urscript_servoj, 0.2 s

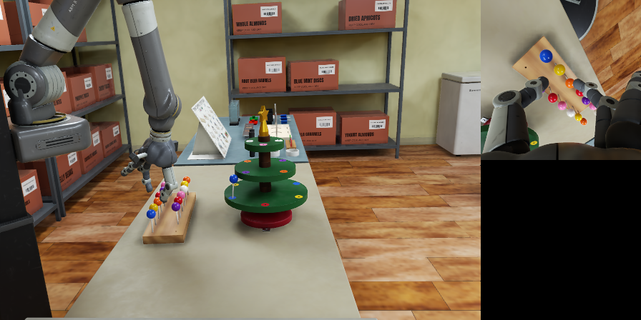R joints 46 32 4 140 16 24 -164, 303 -149 142, -3 25 -97, -9 96 25, 46, tips 0 -35 176, 30 125 157, 0 34 179, -30 124 157. Torso joints 858. Base. Camera -308 -1205 580, 65 71 -28, 73 -68 -4
servoj([0.7954, 0.5534, 0.0781, 2.4424, 0.2759, 0.4189, -2.8651])
rq_move(178)
set_thumb([0.000, -0.035, 0.176])
set_index([0.030, 0.125, 0.157])
set_middle([0.000, 0.034, 0.179])
set_ring([-0.030, 0.124, 0.157])
set_torso([0.858])
set_base([0.000, 0.000, 0.0000])

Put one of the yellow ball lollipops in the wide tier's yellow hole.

servoj([0.8688, 0.5938, 0.1470, 2.4549, 0.2066, 0.3728, -2.8165])
set_thumb([0.000, -0.036, 0.176])
set_middle([0.000, 0.034, 0.178])
set_base([0.000, 0.000, 0.0003])
